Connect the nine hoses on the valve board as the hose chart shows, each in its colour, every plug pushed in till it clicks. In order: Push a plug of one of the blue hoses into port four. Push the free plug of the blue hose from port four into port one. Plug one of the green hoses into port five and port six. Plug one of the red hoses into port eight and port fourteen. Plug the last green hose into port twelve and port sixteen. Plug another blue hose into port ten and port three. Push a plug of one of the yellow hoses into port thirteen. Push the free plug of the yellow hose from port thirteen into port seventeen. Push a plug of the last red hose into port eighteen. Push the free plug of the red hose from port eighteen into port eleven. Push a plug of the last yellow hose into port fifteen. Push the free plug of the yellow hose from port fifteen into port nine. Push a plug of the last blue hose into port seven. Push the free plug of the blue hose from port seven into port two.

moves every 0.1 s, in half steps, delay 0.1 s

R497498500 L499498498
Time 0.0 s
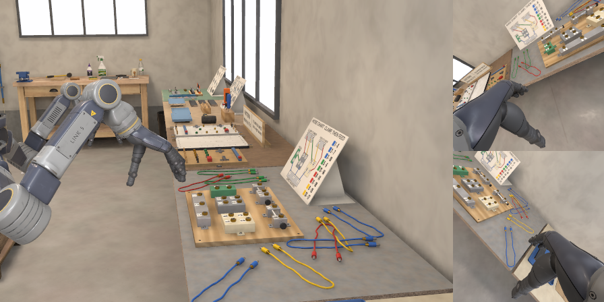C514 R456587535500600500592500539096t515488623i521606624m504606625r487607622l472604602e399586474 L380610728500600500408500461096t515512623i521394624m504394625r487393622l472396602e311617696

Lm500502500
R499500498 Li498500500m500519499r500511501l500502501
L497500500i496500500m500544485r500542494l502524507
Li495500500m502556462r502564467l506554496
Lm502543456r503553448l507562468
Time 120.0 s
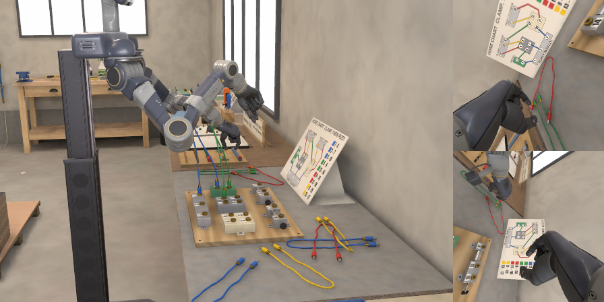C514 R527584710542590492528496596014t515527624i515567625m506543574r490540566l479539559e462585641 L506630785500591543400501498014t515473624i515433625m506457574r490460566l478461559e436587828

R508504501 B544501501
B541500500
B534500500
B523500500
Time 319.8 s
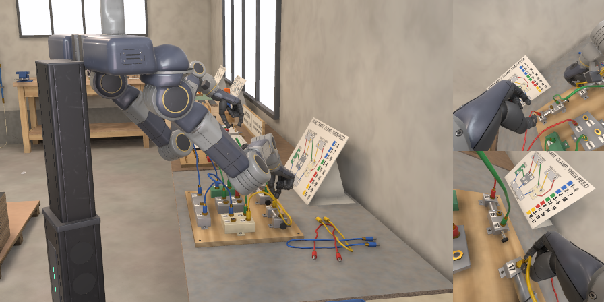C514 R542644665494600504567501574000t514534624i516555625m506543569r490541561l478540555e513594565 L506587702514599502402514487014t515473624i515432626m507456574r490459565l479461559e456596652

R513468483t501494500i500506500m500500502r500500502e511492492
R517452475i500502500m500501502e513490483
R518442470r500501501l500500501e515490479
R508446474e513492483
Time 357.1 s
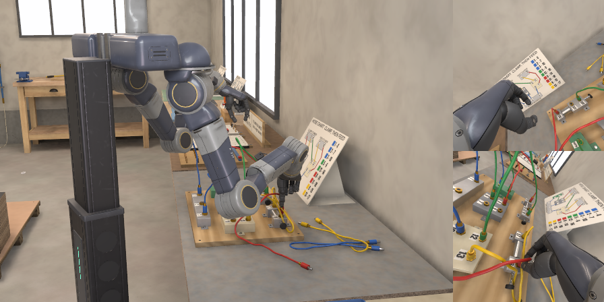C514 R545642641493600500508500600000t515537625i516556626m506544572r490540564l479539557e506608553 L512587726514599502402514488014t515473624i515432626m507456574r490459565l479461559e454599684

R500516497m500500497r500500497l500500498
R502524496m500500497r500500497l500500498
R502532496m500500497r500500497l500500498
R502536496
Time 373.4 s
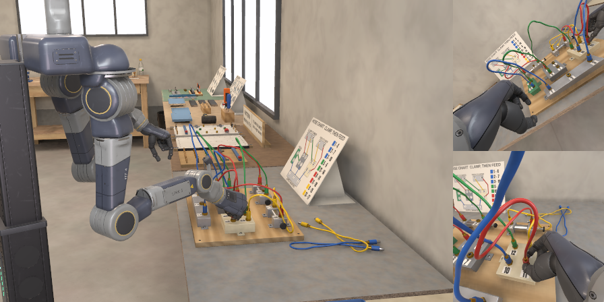C514 R504647631495577563600503504001t512535624i517558626m507545563r490543556l478542551e430615537 L440620706514599502402514487014t515473624i515432626m507456574r490459565l479461559e387613644

hold
R499508498490500503500t504526489i504474488
R501500502483500500500t501509497i501491497
R502500503477500499500t500499500i500501500
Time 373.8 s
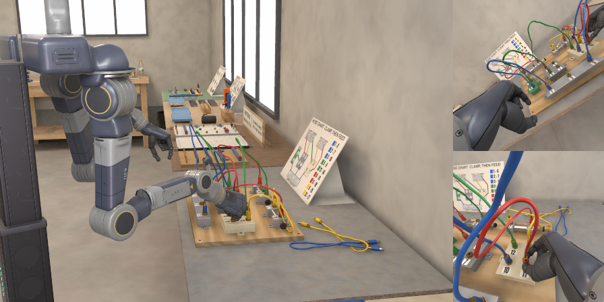C514 R504647631495579562600503504001t512535624i517558626m507545563r490543556l478542551e431615537 L439620706514599502402514487014t515473624i515432626m507456574r490459565l479461559e387613644

R500498503473500500500t500498500i500502500
R500490503469500498500t500498500i499503500
R499480506465500496500t500498500i499503500
R499474506462500496500i500502500
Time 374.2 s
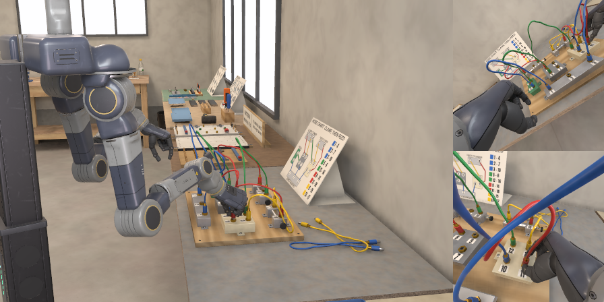C514 R505646632496589545600503503006t512532624i517561626m507545563r490543556l478542551e448613536 L440620706514599502402514487014t515473624i515432626m507456574r490459565l479461559e387613644

R499478506460500497500t501499500
R498486507460500497500e579464554
R496494505463500497500t503504501i500494500m500499511r500497510l501497509
R498498501477500499500
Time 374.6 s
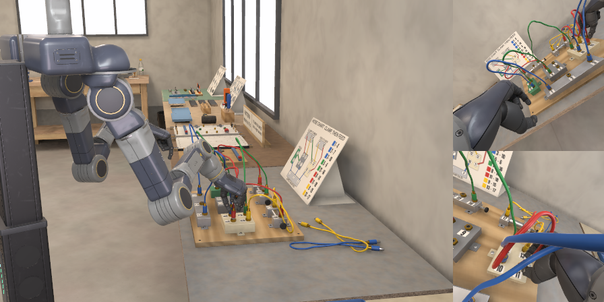C514 R505643632499599517600501502008t513531624i516562626m507545563r490543556l478542551e466606545 L440620706514599502402514487014t515473624i515432626m507456574r490459565l479461559e387613644

Rt502505500i500493499r500498509
R498498497t500506499i500493499
Rt500503499i500497499
Rt501507498i501493498m500500499r500500499l500500499
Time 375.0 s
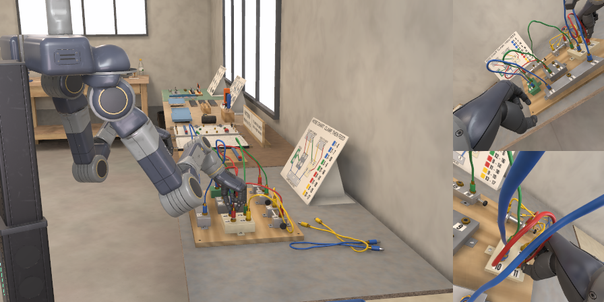C514 R505642632499600507600501502001t515534625i516557626m507544574r490540566l479539559e470604550 L440620706514599502402514487014t515473624i515432626m507456574r490459565l479461559e387613644

R499500498t502510497i502490496m500500497r500500497l500500497
R499506498t501511497i502489496
R498514497t501512496i502488495m500500497r500500497
R496520495t501513496i502488496m500500497r500500497l501501498
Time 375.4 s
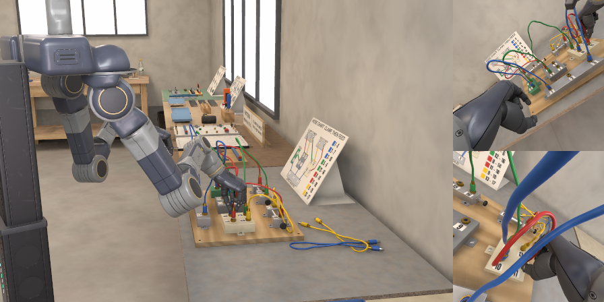C514 R505643632499600507600500502000t515535624i516555625m507544572r490540564l478539557e470604550 L440620706514599502402514487014t515473624i515432626m507456574r490459565l479461559e387613644

R495528494m500500497l501501498
R495534494t501510497i501491497m500500497r500500497l501501498
R494538495t502508498i501493498m500500497l500500498
R494540495
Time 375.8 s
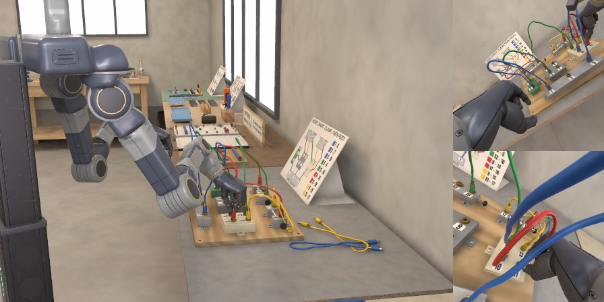C514 R505644632501600508600499502000t514536624i517555626m507544568r490540561l479540555e469604549 L439620706514599502402514487014t515473624i515432626m507456574r490459565l479461559e387613644

R492538493m500500499r500502499
hold
hold
R494538495
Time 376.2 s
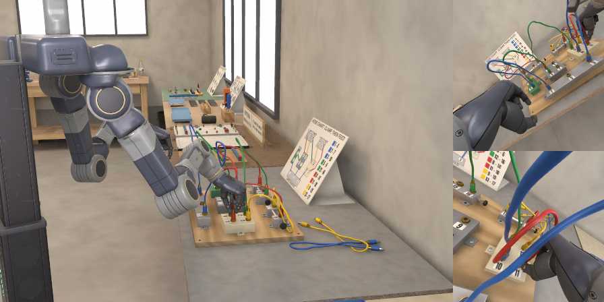C514 R505645632501600509600499502000t514536624i517555626m507544566r490542559l479540553e469604549 L439620706514599502402514487014t515473624i515432626m507456574r490459565l479461559e387613644

hold
R494534495t501506498i501495498m500500501r500500501l500500501
R498518497t500502499i500498499r500500501l500500501
R500500497t500499500i500501500m500500499r500500499l500500499
R500492497t500498500i500502500m500500499r500500499l500500499
R501488494t500497500i500504500
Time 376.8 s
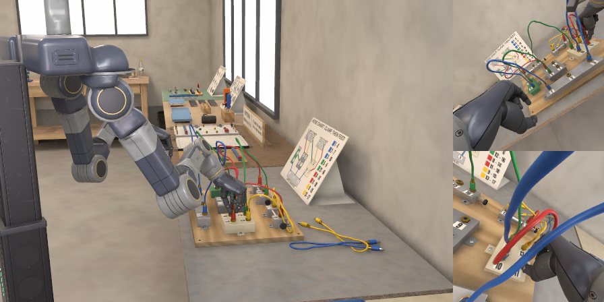C514 R505644632499600507600500502001t514534624i517555625m507544567r490542560l478540554e469604550 L440620706514599502402514487014t515473624i515432626m507456574r490459565l479461559e387613644

R499478486t500497500i499505500
R497468475t501492500i499510500m500500502r500499503l501499502e504498485
R492454466t501495500i499508500m500501504r500499505l501498503e503498480
R488444464500498500500i499506500l501498503e500500480 L500498497
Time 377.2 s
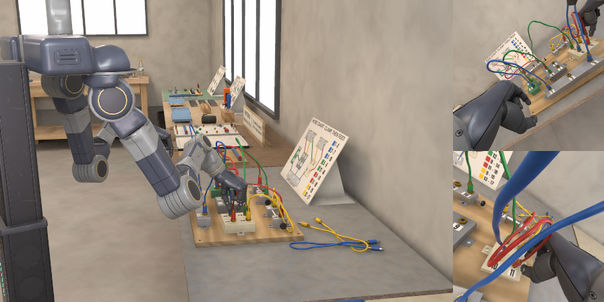C514 R505640630499600507600501502008t514530624i516561625m507544566r490541559l478540554e469604548 L440620706514599502402514487014t515473624i515432626m507456574r490459565l479461559e387613644

R486450471502494499500m499501503r500500504l500500502 L500484497
R485458476506490498500m499500502l500500502 L499464498
R484450467514478499500m500500502 L499436498
R480438453521464502500m500500502r499500501l500500502 L499414498
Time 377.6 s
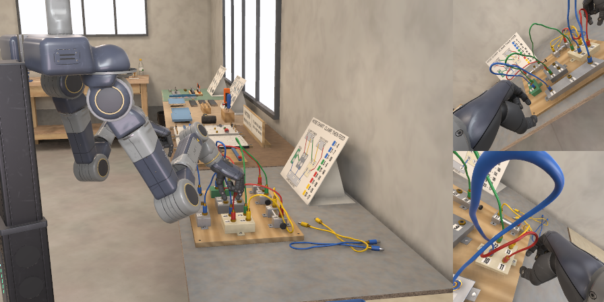C514 R502629623500600510600500506015t515527624i515567625m506545570r491541565l479538557e468605543 L440616706514599502402514487014t515473624i515432626m507456574r490459565l479461559e388612646

R485438439527454503500e395536441 L498404497
R495446432530450503500e366536469 L498408497
R506456426534450505500m500499501r500500501l500501501e391522490 L499428498
R513466426533448508500e448508491 L500452500
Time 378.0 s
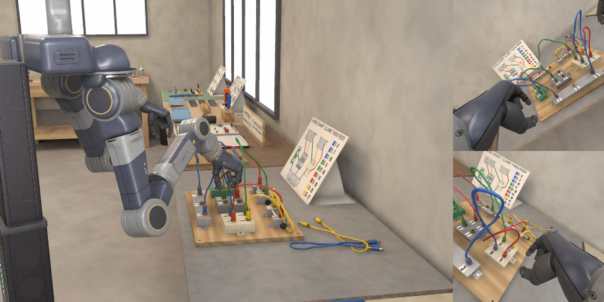C514 R499618614493597525594498533015t515526624i515567625m506545572r490541565l479538559e446612532 L440599706514599502402514488014t515473624i515432626m507456574r490459565l479461559e395607657

R520478429530446510500m500499501 L500476500
R523488433529444513500m500499501
R522498442527448517500
R516504451525452517500m500500501
